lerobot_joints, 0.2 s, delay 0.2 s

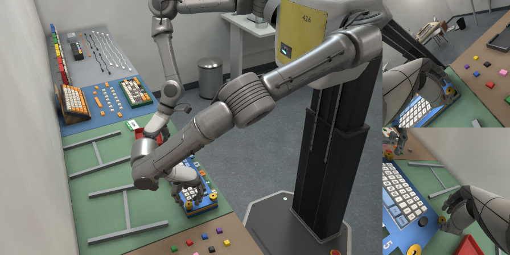R joints 83 49 -130 108 1 -36 123, 599 -146 74, 0 2 -100, 94 34 0, 30, tips 15 27 134, 26 74 136, 6 74 135, -11 44 71. L joints 82 23 -125 47 -41 85 13, 597 137 71, 0 -1 -100, 98 -18 1, 30, tips 15 -27 134, 26 -74 136, 7 -73 136, -11 -43 71. Torso joints 845. Base. Camera 826 829 854, -29 -77 -57, -92 39 -7
{"right_j1.pos": 82.9, "right_j2.pos": 48.8, "right_j3.pos": -130.1, "right_j4.pos": 107.8, "right_j5.pos": 0.9, "right_j6.pos": -36.4, "right_j7.pos": 123.0, "right_grip.pos": 29, "right_thumb_x.pos": 14.8, "right_thumb_y.pos": 27.4, "right_thumb_z.pos": 134.0, "right_index_x.pos": 26.2, "right_index_y.pos": 73.7, "right_index_z.pos": 135.7, "right_middle_x.pos": 6.4, "right_middle_y.pos": 73.6, "right_middle_z.pos": 135.1, "right_ring_x.pos": -10.7, "right_ring_y.pos": 43.5, "right_ring_z.pos": 71.2, "left_j1.pos": 82.3, "left_j2.pos": 22.7, "left_j3.pos": -125.1, "left_j4.pos": 46.5, "left_j5.pos": -41.0, "left_j6.pos": 84.9, "left_j7.pos": 12.8, "left_grip.pos": 29, "left_thumb_x.pos": 14.7, "left_thumb_y.pos": -27.1, "left_thumb_z.pos": 133.9, "left_index_x.pos": 25.7, "left_index_y.pos": -73.6, "left_index_z.pos": 135.5, "left_middle_x.pos": 6.6, "left_middle_y.pos": -73.4, "left_middle_z.pos": 135.6, "left_ring_x.pos": -11.0, "left_ring_y.pos": -43.1, "left_ring_z.pos": 71.0, "t1.pos": 844.9, "forward.pos": 0.0, "left.pos": 0.0, "turn_left.pos": 0.0}

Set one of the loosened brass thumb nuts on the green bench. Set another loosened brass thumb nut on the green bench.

{"right_j1.pos": 79.0, "right_j2.pos": 39.5, "right_j3.pos": -117.6, "right_j4.pos": 112.4, "right_j5.pos": 36.2, "right_j6.pos": -77.0, "right_j7.pos": 145.4, "right_grip.pos": 29, "right_thumb_x.pos": 14.4, "right_thumb_y.pos": 26.6, "right_thumb_z.pos": 134.0, "right_index_x.pos": 26.1, "right_index_y.pos": 73.6, "right_index_z.pos": 135.7, "right_middle_x.pos": 6.4, "right_middle_y.pos": 73.6, "right_middle_z.pos": 135.1, "right_ring_x.pos": -10.7, "right_ring_y.pos": 43.6, "right_ring_z.pos": 70.8, "left_j1.pos": 89.3, "left_j2.pos": 18.1, "left_j3.pos": -127.4, "left_j4.pos": 58.2, "left_j5.pos": -66.4, "left_j6.pos": 81.3, "left_j7.pos": -14.3, "left_grip.pos": 29, "left_thumb_x.pos": 14.9, "left_thumb_y.pos": -27.1, "left_thumb_z.pos": 133.9, "left_index_x.pos": 25.7, "left_index_y.pos": -73.5, "left_index_z.pos": 135.6, "left_middle_x.pos": 6.7, "left_middle_y.pos": -72.9, "left_middle_z.pos": 135.6, "left_ring_x.pos": -11.1, "left_ring_y.pos": -43.7, "left_ring_z.pos": 70.4, "t1.pos": 844.6, "forward.pos": 0.0, "left.pos": -0.1, "turn_left.pos": 0.0}
